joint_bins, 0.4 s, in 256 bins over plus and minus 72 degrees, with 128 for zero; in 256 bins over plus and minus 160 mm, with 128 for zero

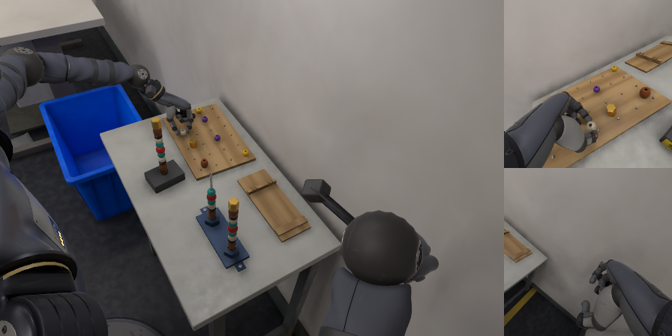R joints 132 82 -106 113 -94 79 -148, 478 -391 385, 0 0 -100, 100 0 0, 21, tips 16 22 106, 17 73 107, 6 44 74, -10 40 66, -22 39 59. L joints 61 60 -84 65 126 -38 -30, 589 382 38, -10 -36 -93, -96 28 0, 8, tips 15 -30 124, 15 -61 126, 7 -44 71, -9 -40 63, -21 -39 57. Torso joints 727. Base. Camera 143 -465 895, 45 50 -74, 78 -62 6

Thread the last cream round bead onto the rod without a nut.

128 127 128 127 128 128 128 56 128 128 128 128 128 128 128 128 128 128 128 128 128 128 128 153 138 107 163 98 137 178 0 128 128 128 129 129 128 128 128 125 128 128 125 128 128 127 126 128 128 128
